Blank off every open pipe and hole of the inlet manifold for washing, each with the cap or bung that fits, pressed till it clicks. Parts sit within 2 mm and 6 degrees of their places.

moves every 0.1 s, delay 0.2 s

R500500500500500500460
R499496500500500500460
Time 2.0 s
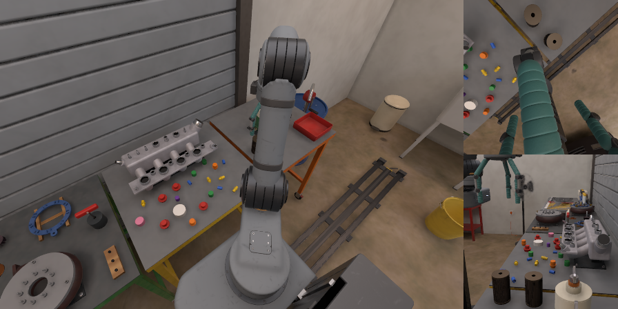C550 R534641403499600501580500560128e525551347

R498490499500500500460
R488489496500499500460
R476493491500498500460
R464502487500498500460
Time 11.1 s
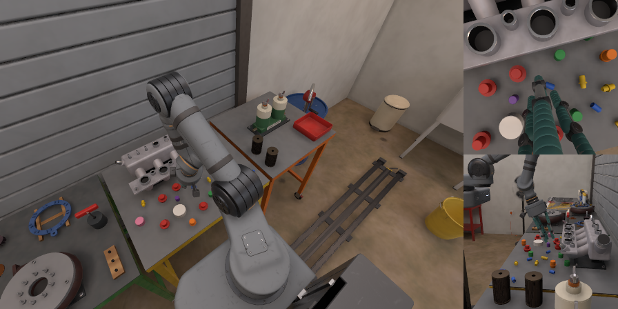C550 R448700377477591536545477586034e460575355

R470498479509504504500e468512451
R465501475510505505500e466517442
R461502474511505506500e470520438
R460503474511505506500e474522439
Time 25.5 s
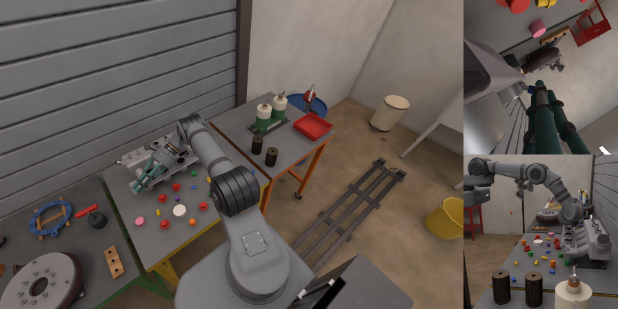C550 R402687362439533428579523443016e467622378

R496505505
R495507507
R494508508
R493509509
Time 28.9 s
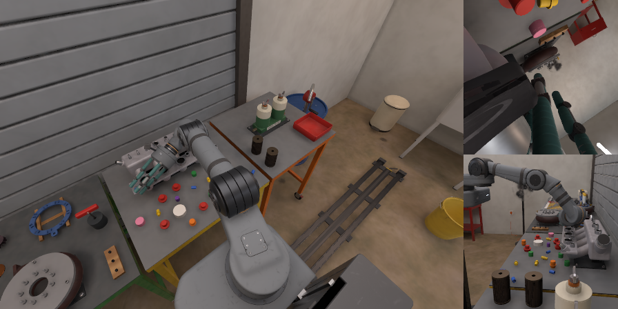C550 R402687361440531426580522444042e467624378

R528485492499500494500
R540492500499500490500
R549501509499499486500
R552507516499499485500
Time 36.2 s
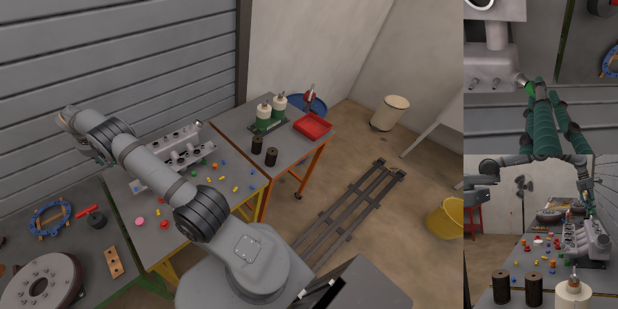C550 R365677388481596521484518403029e426594340

R501500501
R502501501
R502503502
R502504502
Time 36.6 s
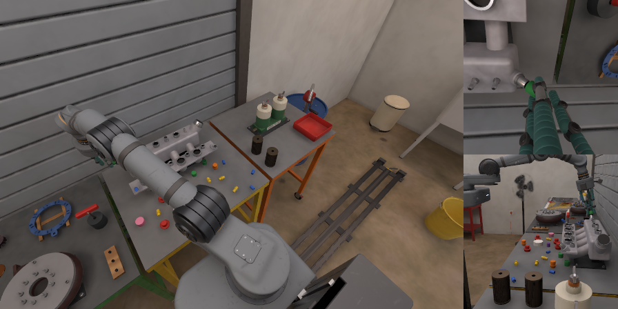C550 R365677388482596521484518403029e426594340

R503504502
R504504502
R504504503500501501500
R504505502
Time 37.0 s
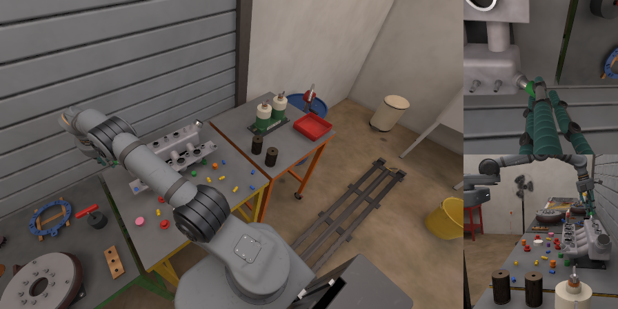C550 R366679389482596521484518403029e427594340

R503504502
R503504502
R503505502
R503505502
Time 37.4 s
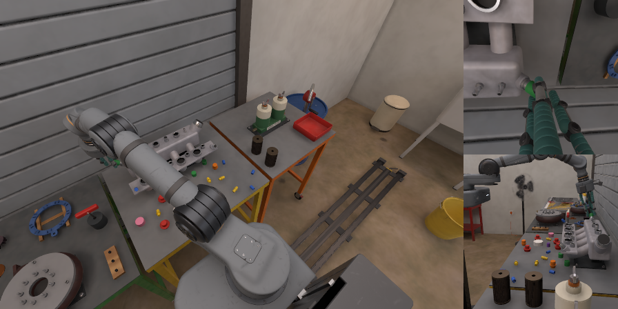C550 R368680391481596521483518403029e427593341

R504506503
R505508504499500499500
R507509505
R508511506
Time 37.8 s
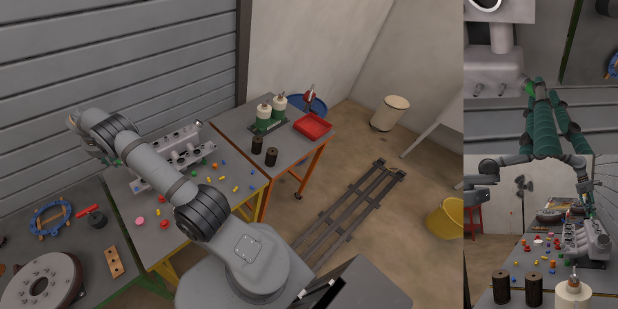C550 R368681391480596522483518403029e428593342

R509513507
R510515508
R511516508
R512518509
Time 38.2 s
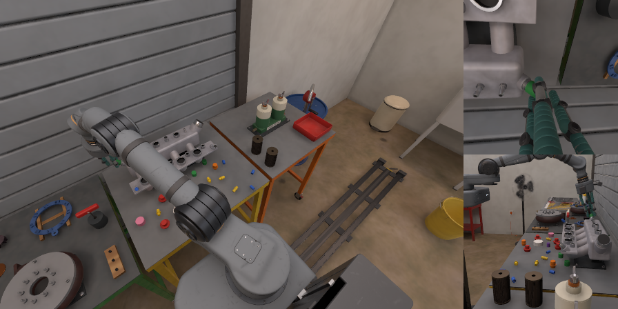C550 R368681392479595522484518403029e428593343

R513518510
R499502503499500500500
R500503502499501498500
hold
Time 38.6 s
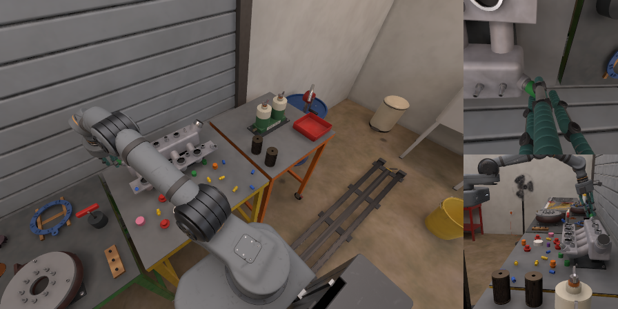C550 R368681392479595521484518403029e429592343

hold
hold
hold
R500501501
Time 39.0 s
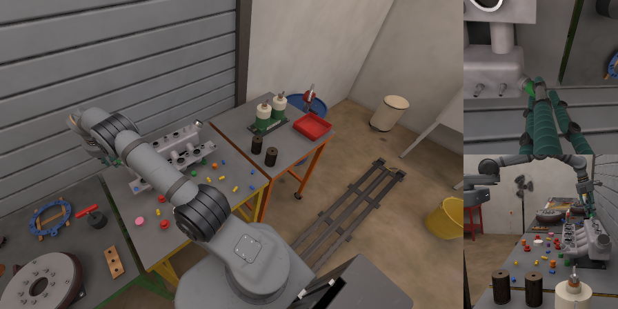C550 R368681391480596521484518403029e428593342

hold
hold
hold
R500500500
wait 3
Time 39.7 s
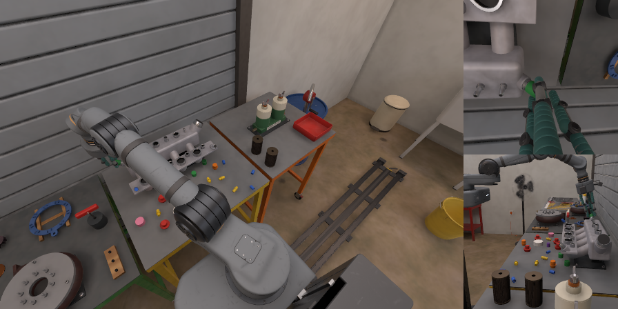C550 R368681391480596521484518403029e428593342

hold
R500500500500500500510
R500500500500500500509
hold
hold
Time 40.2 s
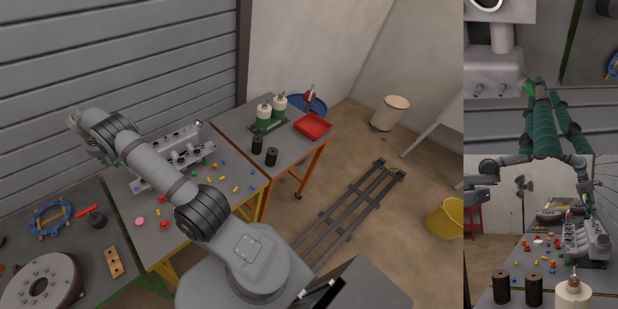C550 R368681391480596521484518403038e428593342

R498498498
R494493495500501499500
R496488491
R504485488
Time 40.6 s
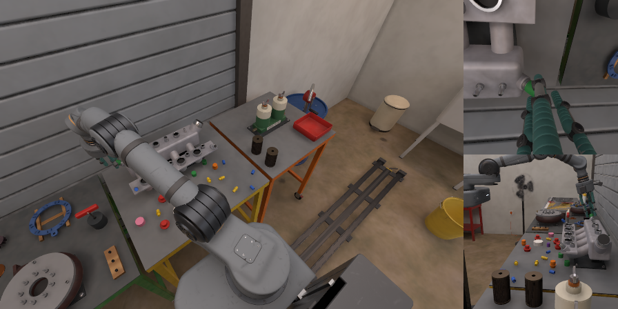C550 R367679390481596521483518403038e427593341

R520487489500499499500
R539494493
R551501497499498499500
R554505498498497498500
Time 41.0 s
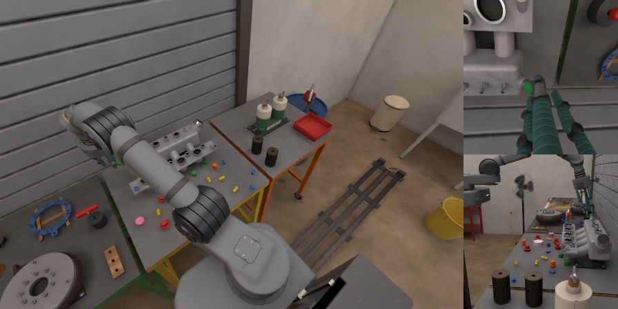C550 R375674386481596522484519403038e432580338

R553507498498497497500
R553507498499497497500
R553508498499496497500
R554508499498495497500
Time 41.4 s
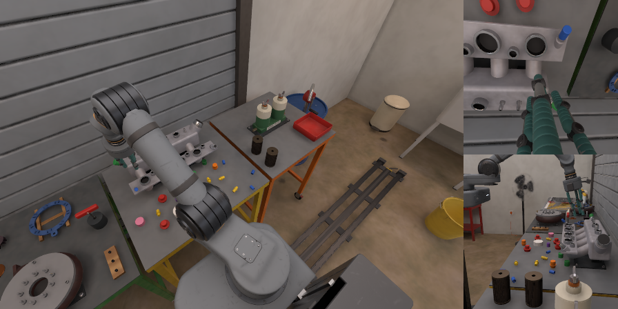C550 R398677385482596520489518402038e444568339

R553508499498495496500
R552509499498495496500
R551509499498494496500
R551508500498493496500
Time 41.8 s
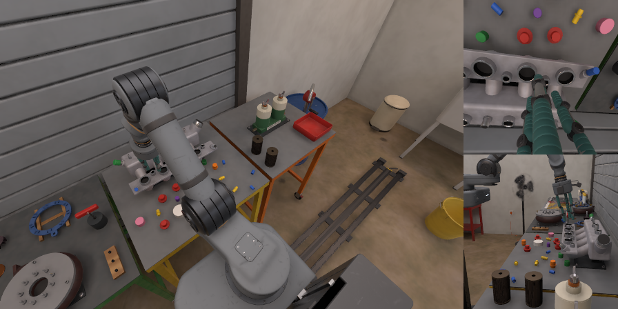C550 R421680385485597518497517402038e456562343

R552509500498493496500
R552509500498493497500
R552509500497493497500
R552509501497492496500
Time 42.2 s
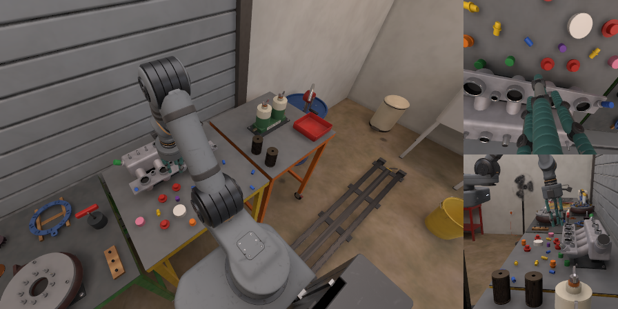C550 R444684384488598514508515401038e469560349

R552510500497491496500
R551510500497491496500
R552510500497491496500
R552511500497490496500
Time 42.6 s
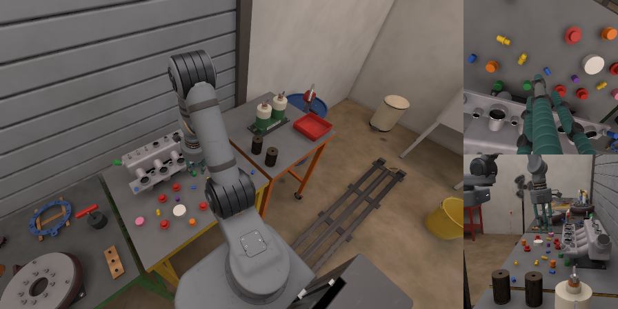C550 R467688385492599509521510403038e482560357

R552512500497490496500
R552512500497489496500
R551512500496488495500
R551513500496488495500
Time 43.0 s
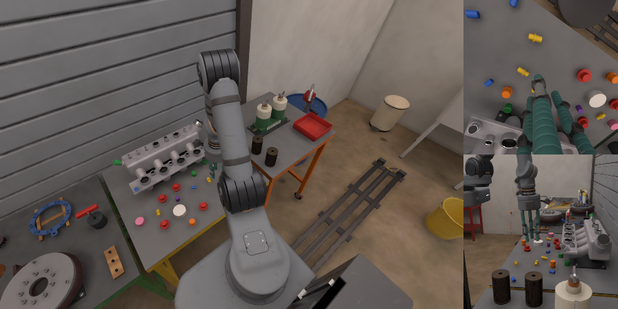C550 R490693384497600503537504407038e497563364

R551515499496488496500
R550517499495487496500
R544518500495488496500
R533519501497491497500
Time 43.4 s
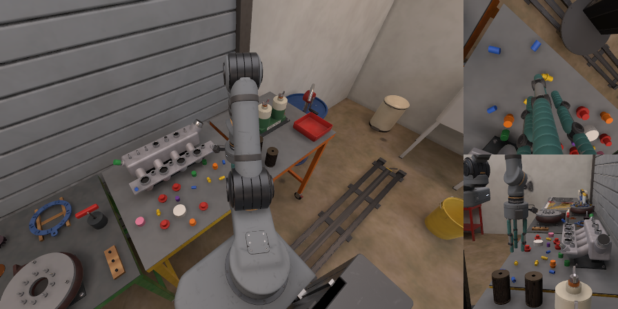C550 R512700384503600496554495416038e511569372

R521518501498494498500
R510515500
R503509501
R500503501
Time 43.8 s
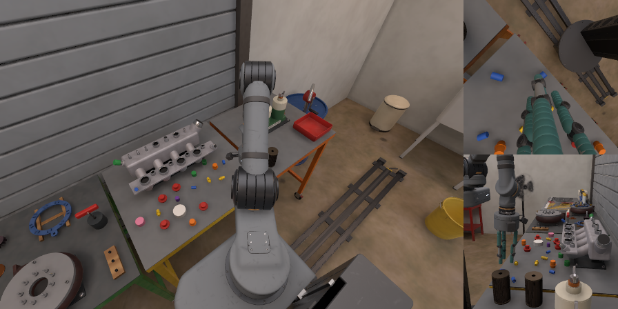C550 R523708383506600493562491422038e518576377

hold
hold
R500506501500500499492
R500511502
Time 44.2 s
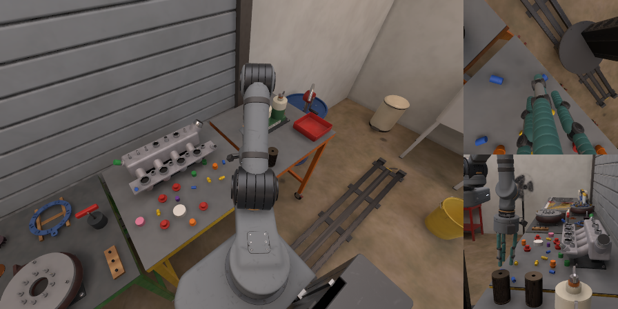C550 R523709383506600493562491422038e518577378

R499513503501500500500
R499512502
R500511501
R501511500
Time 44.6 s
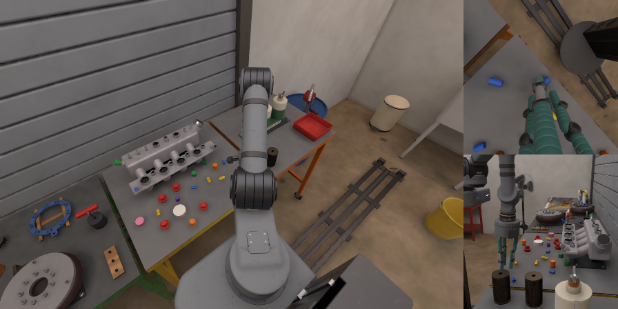C550 R523714384506600493562491422030e518582380

R500508500
R500505500
hold
R500500500500500500500
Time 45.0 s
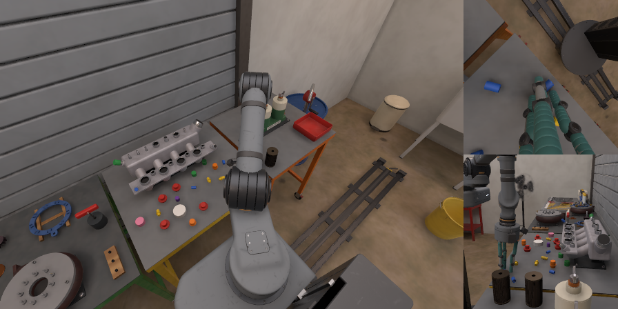C550 R523718384506600494562491422030e518586381

hold
hold
R500500500500500500470
hold
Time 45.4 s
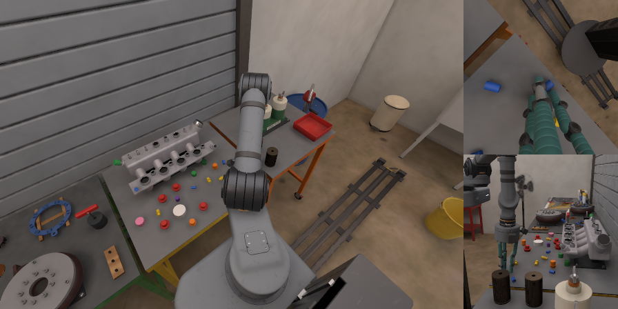C550 R523718384506600494562491422030e517586381

hold
hold
hold
R500499500
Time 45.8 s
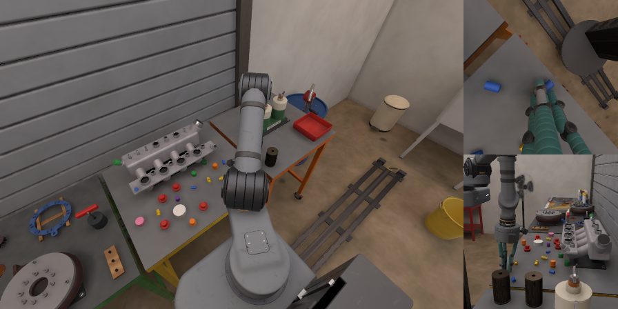C550 R523718384506600494562491422019e517586381

R500493500
R499485501
R495477504503500502500
R489472507506501504500
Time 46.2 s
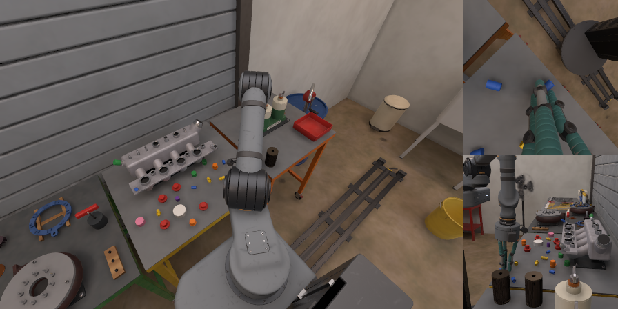C550 R523714385507600494562491422017e517582380

R483475511509501506500
R480481513510501507500
R479484514511501507500
R476482517512501507500
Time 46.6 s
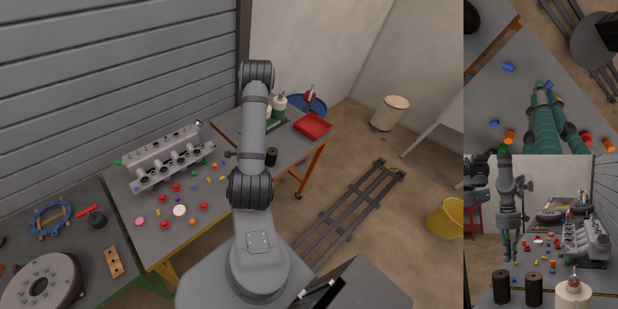C550 R516704390499600507561506421017e516572373

R468478523516502510500e488488478
R461475528518502512500
R458475529519502512500
R458476531519502512500
